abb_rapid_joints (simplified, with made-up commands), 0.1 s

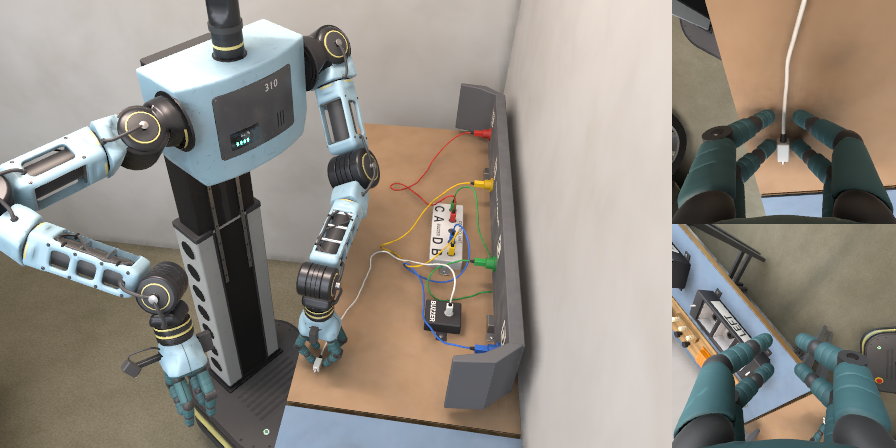R joints 49 96 -70 128 56 -60 -124, 414 -417 178, 38 -18 -91, -90 16 -41, 22, tips 19 -19 131, 19 19 131, -19 19 131, -19 -19 131. L joints 39 -12 -67 60 31 -87 -89, 396 -113 15, 0 0 -100, 88 48 0, 17, tips 19 16 131, 19 -17 131, -19 -16 131, -19 17 131. Torso joints 842. Base. Camera 973 -634 1062, -53 53 -66, 71 70 -2
T_ROB_R: MoveAbsJ [49.2,96.4,-69.8,127.7,55.9,-60.1,-124.3], v10, fine, tool0;
T_ROB_R: g_MoveTo 22.3;
T_ROB_R: Set_thumb [18.9,-19.1,131.4];
T_ROB_R: Set_index [18.6,19.5,131.1];
T_ROB_R: Set_middle [-18.6,19.4,131.0];
T_ROB_R: Set_ring [-18.6,-19.1,131.3];
T_ROB_L: MoveAbsJ [38.5,-12.5,-67.1,59.9,30.5,-87.5,-89.0], v10, fine, tool0;
T_ROB_L: g_MoveTo 16.9;
T_ROB_L: Set_thumb [18.5,16.3,130.9];
T_ROB_L: Set_index [18.6,-16.8,130.8];
T_ROB_L: Set_middle [-18.6,-16.2,131.1];
T_ROB_L: Set_ring [-18.6,16.5,131.1];
Set_torso [842.3];
Set_base [0.0,0.0,0.0];

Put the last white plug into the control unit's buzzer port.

T_ROB_R: g_MoveTo 22.1;
T_ROB_R: Set_thumb [18.9,-19.6,131.5];
T_ROB_R: Set_index [18.6,19.7,131.3];
T_ROB_R: Set_middle [-18.6,19.4,131.2];
T_ROB_R: Set_ring [-18.6,-19.1,131.4];
T_ROB_L: MoveAbsJ [38.5,-12.6,-67.2,59.7,30.5,-87.4,-88.9], v10, fine, tool0;
T_ROB_L: g_MoveTo 9.6;
T_ROB_L: Set_thumb [18.5,11.3,130.9];
T_ROB_L: Set_index [18.6,-12.8,130.8];
T_ROB_L: Set_middle [-18.6,-11.2,131.1];
T_ROB_L: Set_ring [-18.6,11.5,131.1];
